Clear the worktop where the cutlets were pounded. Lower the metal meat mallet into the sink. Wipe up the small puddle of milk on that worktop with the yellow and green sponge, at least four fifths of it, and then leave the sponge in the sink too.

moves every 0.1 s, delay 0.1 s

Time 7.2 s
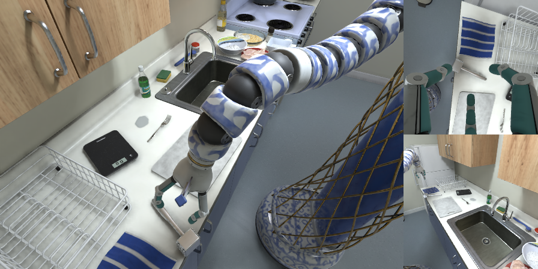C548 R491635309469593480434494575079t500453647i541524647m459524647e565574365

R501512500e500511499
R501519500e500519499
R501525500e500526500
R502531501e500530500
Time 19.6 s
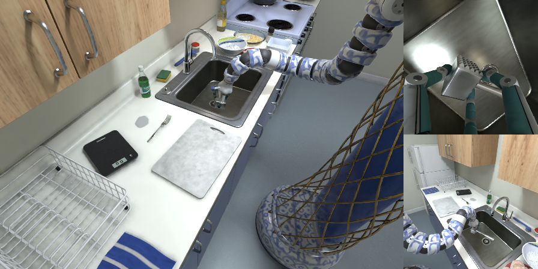C548 R530720520475596512503488599046t500453646i518513646m479511645e613656517

hold
hold
hold
R501498498
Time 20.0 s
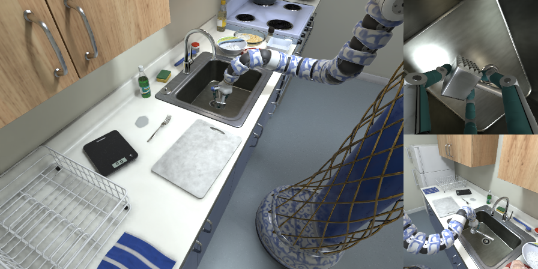C548 R530721520474596512503488599046t500453646i519512646m480511645e614656517

R500498497m518480486
hold
hold
Ri484478487m517479486
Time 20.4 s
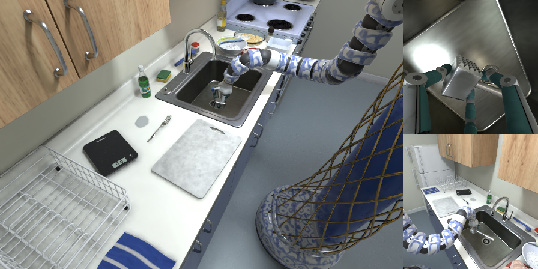C548 R529721519474596512503488599046t500453646i519512646m479511645e613657517

hold
hold
R501500499
R501506499e500508500
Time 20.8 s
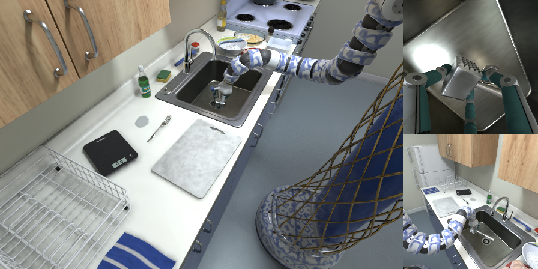C548 R529721519474596512503488599046t500452646i519512646m479510645e613657517

R501515499e500516500
R501524499i485478488e500524499
R501528499e500526499
R500526499e500526499
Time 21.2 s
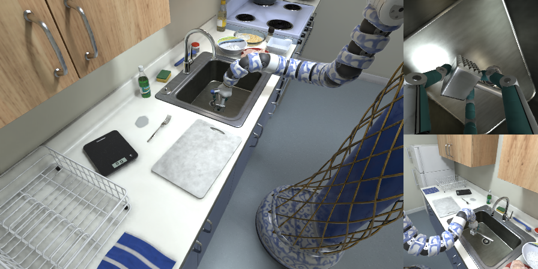C548 R529727519475596512503488599046t500452646i519512646m479510645e613661516

R500523498e499525500
R500523498m516479487e499525500
R501522499e500524501
R501522499e500524501
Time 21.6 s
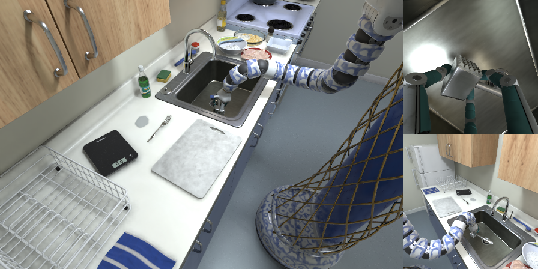C548 R529736519474596512503488599046t500452646i519512646m479510645e613670516

R501518499e499523502
Re499516502
hold
R501502500
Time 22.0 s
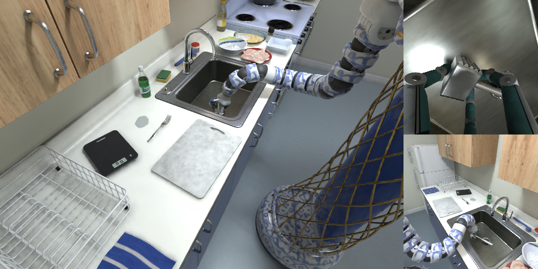C548 R529741519474596512503488599046t500452646i520511646m480510644e613677516

Ri483480488m514479488
hold
hold
Rt500519497i489490495m509489495
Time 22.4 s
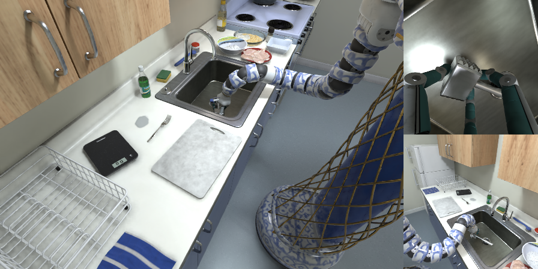C548 R529741519475596512503488599046t500452646i520511646m480510644e613677517

Rt500502500i499499500m501499500
R501501500t500498500i502501500m498501500
R501500500t500496500i503501499m496501500
R501499499t500492500i511506499m486507501
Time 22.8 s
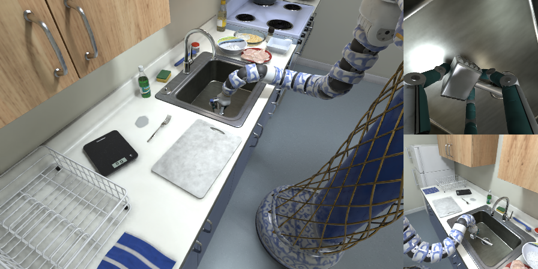C548 R529741519475596512503488599050t500449646i522513647m480511644e613677517

R501497499t500480500i533519499m466519502
R501492499t500473500i540523499m462523502
R501485500t500482500i529517500m472517501
R500472500t500495500
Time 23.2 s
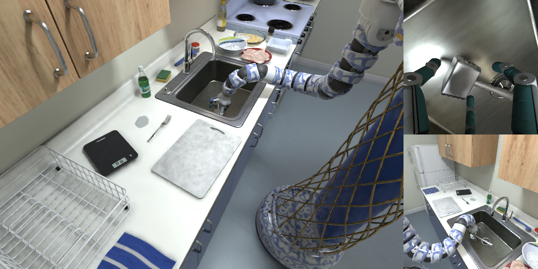C548 R529740519474596512503488599113t500426647i553530647m448529647e613677517

R499460499t500506500i503502500
R493449499501500501500t500508500m499501500e489474510
R488443498501499501500e484464513
R481438499502499503500e479456515
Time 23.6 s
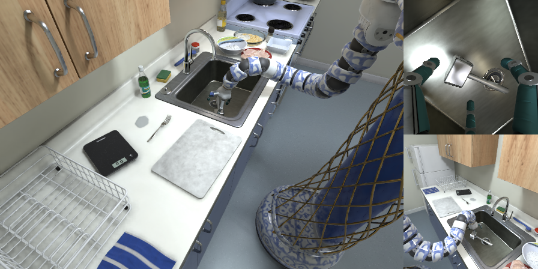C548 R528727519474596513503487599122t500430647i560535647m441534647e612672519

R475435500503499504500
R472435501503500505500
R467437503504499505500
R460441507504499506500
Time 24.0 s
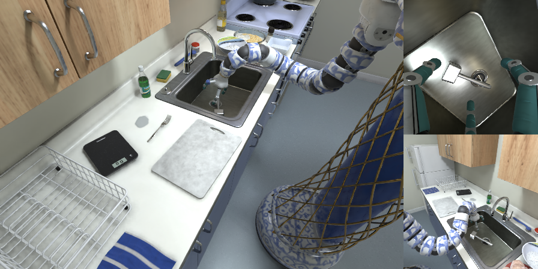C548 R520706519469594515503485599122t500431647i560535647m440534647e604659523

R454448512504499506500
R448457518504499506500
R444468524505499507500
R441477527505499507500
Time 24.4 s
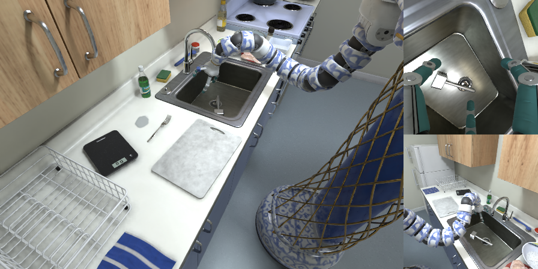C548 R504689524463591518502481598122t500431647i560535647m441534647e591649522

R439483530505499508500
R438487531506499508500
R439488532506499508500
R440489532506500507500e451500476
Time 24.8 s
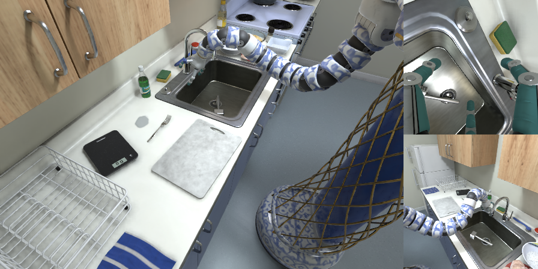C548 R483684534456587521503477597122t500431647i560535647m441534647e577646518

R443491530505500506500e449498476
R445491528505500506500
R448492526505499506500
R450492526505499506500e454489485
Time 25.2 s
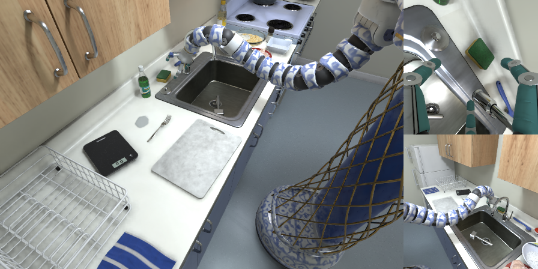C548 R463680544451583524504474596122t500431647i560535647m441534647e560644510

R452494525e453488492
R455492523504500504500e456486496
R465491516504500503500e467486497
R477494511e479488498
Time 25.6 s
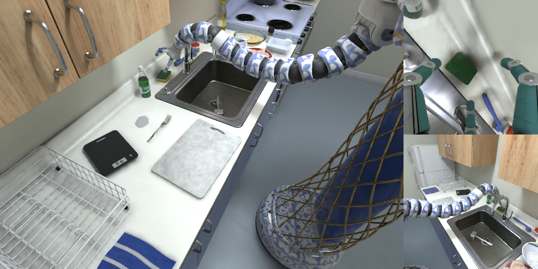C548 R447678552447580526504471596122t500431647i560535647m441534647e544638506

Re489493499
R497498503501500501500
hold
hold
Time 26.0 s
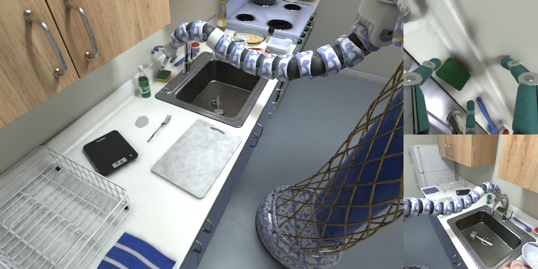C548 R442677555446579528505469595122t500431647i560535647m441534647e539635506

R500499499
Ri495497500
Ri484491502
R501499499i484491502
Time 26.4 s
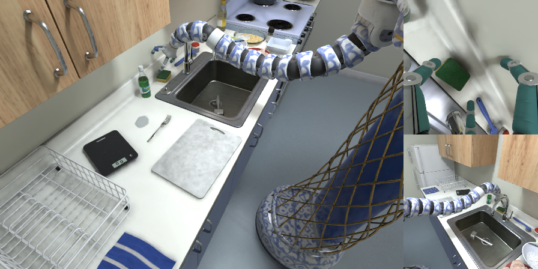C548 R442677555445579528505469595120t500431647i558533647m441534647e539635506

hold
Ri489494502
Ri489494502
Ri489494501
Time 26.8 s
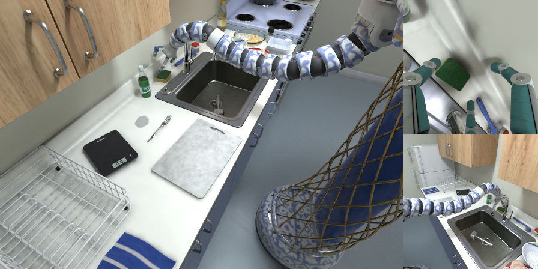C548 R442677555445579528505469595108t500431647i542524649m441534647e539635506

Ri489493500
Ri488493500
Ri489493499
Ri489494499
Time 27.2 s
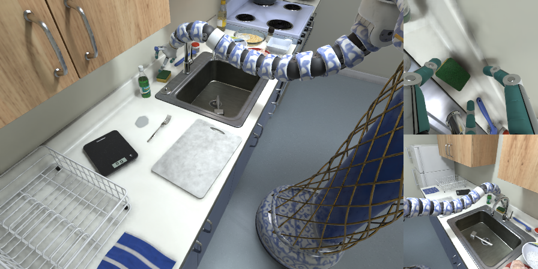C548 R442677555445579528505469595098t500431647i529517650m441534647e539635506

Ri488493498
Ri489494498
Ri489494497
Ri489494497
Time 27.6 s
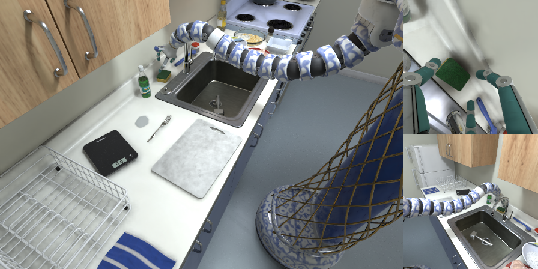C548 R442677555445579528505469595088t500431647i516509648m441534647e539635506

R500500499501499500500i489494496
R499504500501498500500
R498510502500495500500
R496517503500491501500
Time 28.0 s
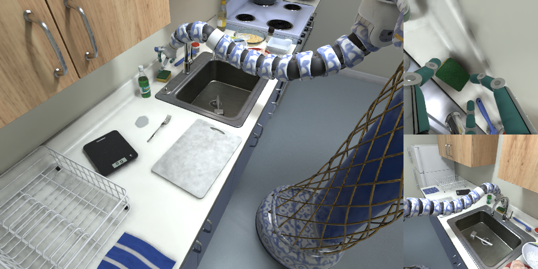C548 R442678555445579528503469595079t500431647i505503644m441534647e539635506

R494523504500487501500
R494529505500485501500
R494531504500486500500
R495531503
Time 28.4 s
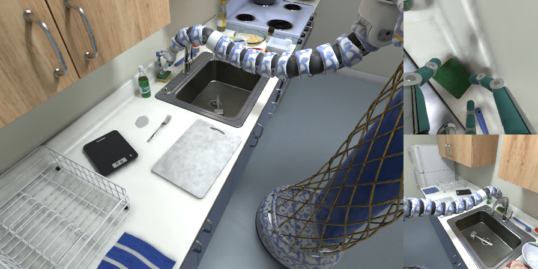C548 R440686557442579520490469595079t500431647i504503644m441534647e539638510

R497527502
R498521500
R499515499
hold
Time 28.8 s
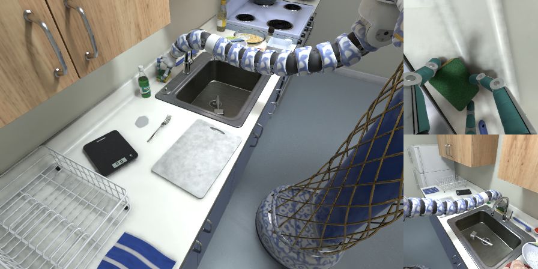C548 R438696557441579516485469594079t500431647i504503644m441534647e538640513

hold
hold
hold
Rt500520501m511494501
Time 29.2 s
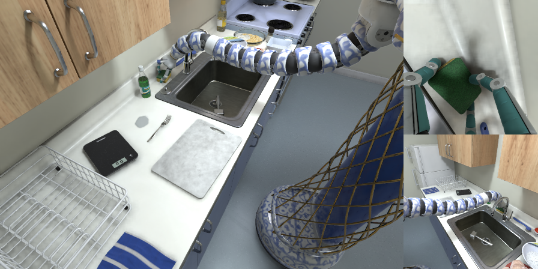C548 R438697557441579516485469594079t500431647i504503644m441534647e538640513

Rm515492502
R501499499t500518500m514492501
Rt500509499m511493500
hold
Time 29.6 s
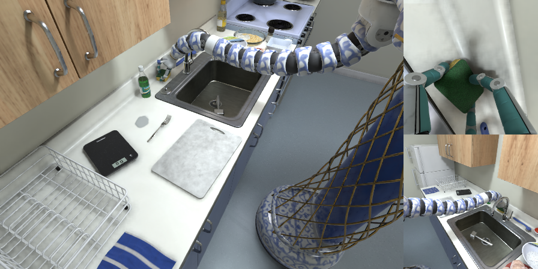C548 R438697557441579516485469594061t500448648i504503644m450530648e538640513

Rt500505499m508494499
hold
hold
hold
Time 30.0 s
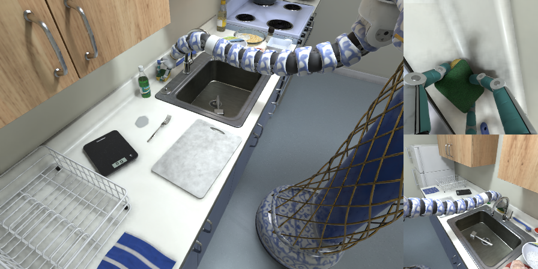C548 R438697557441579516485469594057t500449647i505503644m454528647e538640513

R501493499
R503486498
R508475495
R515467491
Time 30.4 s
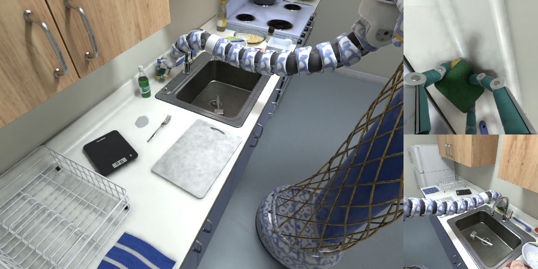C548 R438695557441579516485469594057t500450647i505503644m454528647e539640513

R524466487e523507499
R530469483e529510500
R528477485e527510502
R522485487e520507502
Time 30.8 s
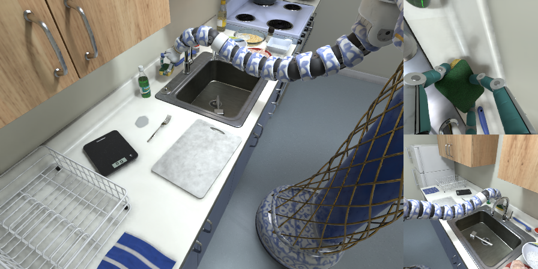C548 R446684554440579517485469594057t500450647i505503644m454528647e546643513

R513494491
hold
hold
hold
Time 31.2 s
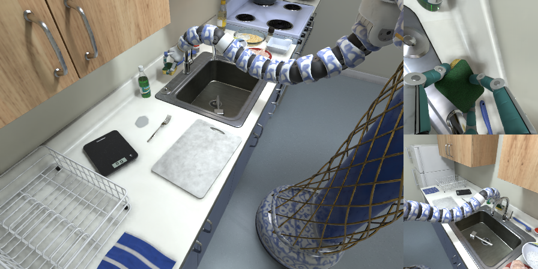C548 R450682551441579516485469594057t500450647i505503644m454528647e551645513

R501498499
hold
hold
R502499493
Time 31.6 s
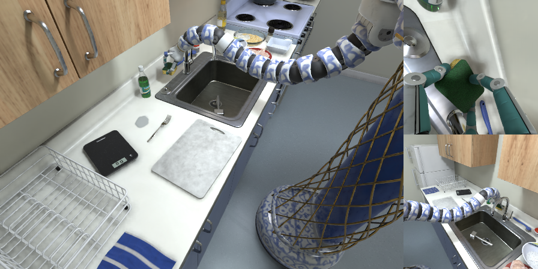C548 R450682551441579516485469594057t500450647i505503644m454528647e551645513

R503500484
R504501469
R506502455
R508503442500499500500
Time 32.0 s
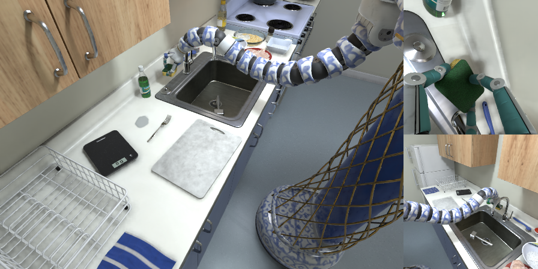C548 R451682545440579516485469594057t500450647i505503644m454528647e552646512

R508503433
R506503428
R503505426
R496504427500499500500
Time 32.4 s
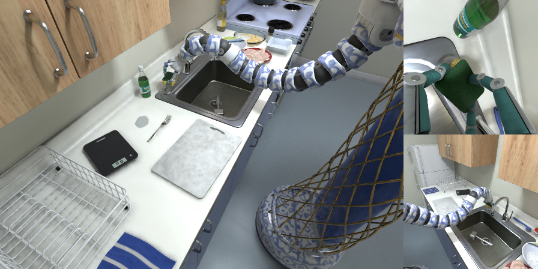C548 R453684524440578516484469594057t500450647i505503644m454528647e555654503

R487504428
R476504432
R466503436500499500500
R457504442
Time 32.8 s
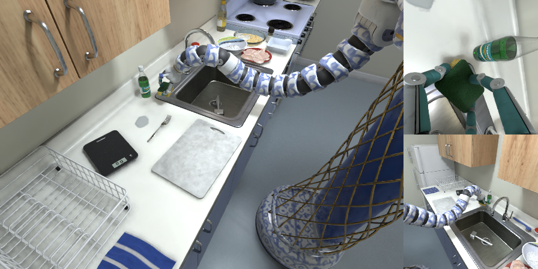C548 R448685501440579516483469593057t500450647i505503644m454528647e552657488

R451504448
R448502451
R449505454500499501500
R458512458
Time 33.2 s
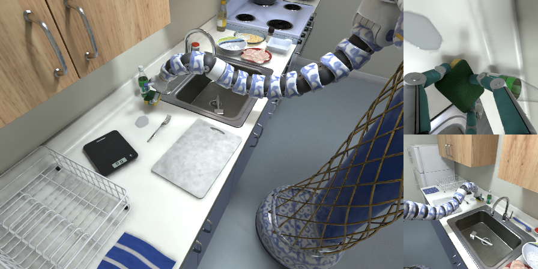C548 R432687484440579515483469594057t500450647i505503644m454528647e540651471

R469521463
R481526470
R489528473
R492521472
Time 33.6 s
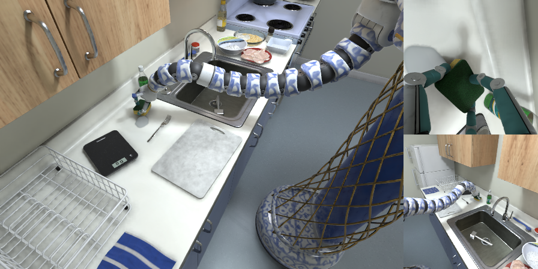C548 R422694472440579515482469593057t500450647i505503644m454528647e530646457

R492510467
R492503464
R492500462
R493499461500500500500
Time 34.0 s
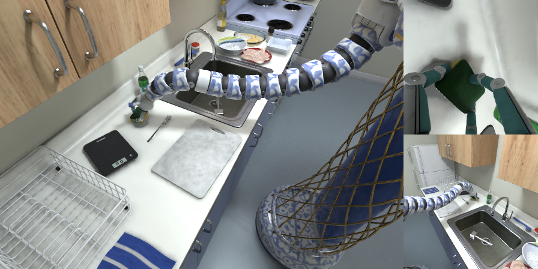C548 R419698461440578515482469593057t500450647i505503644m454529647e528645449

R496500463
R507501469
R519500477
R526500492
